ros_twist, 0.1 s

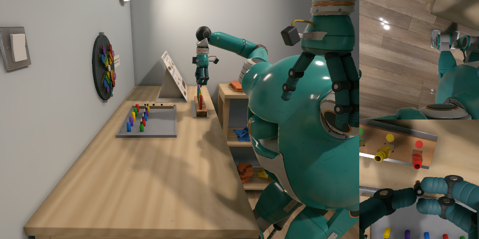R 178 -517 165, 5 2 -100, -1 100 2, 1, tips 0 -11 129, 12 10 131, -12 4 129. L 242 285 309, 0 0 -100, 0 -100 0, 126, tips 0 75 145, 12 -74 147, -12 -74 147. Base. Camera 580 645 441, -23 -91 -35, -97 25 0

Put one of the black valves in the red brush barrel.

right_twist: {linear: {x: 0.001, y: 0.004, z: -0.006}, angular: {x: 0.00, y: 0.00, z: 0.00}}
right_gripper: {position: 0.000}
right_thumb: {thumb_x: 0.000, thumb_y: 0.000, thumb_z: 0.000}
right_index: {index_x: 0.000, index_y: 0.000, index_z: 0.000}
right_middle: {middle_x: 0.000, middle_y: 0.013, middle_z: 0.012}
left_twist: {linear: {x: 0.000, y: 0.000, z: 0.000}, angular: {x: 0.00, y: 0.00, z: 0.00}}
left_gripper: {position: 0.126}
left_thumb: {thumb_x: 0.000, thumb_y: 0.000, thumb_z: 0.000}
left_index: {index_x: 0.000, index_y: 0.000, index_z: 0.000}
left_middle: {middle_x: 0.000, middle_y: 0.000, middle_z: 0.000}
cmd_vel: {linear: {x: 0.000, y: 0.000}, angular: {z: 0.00}}
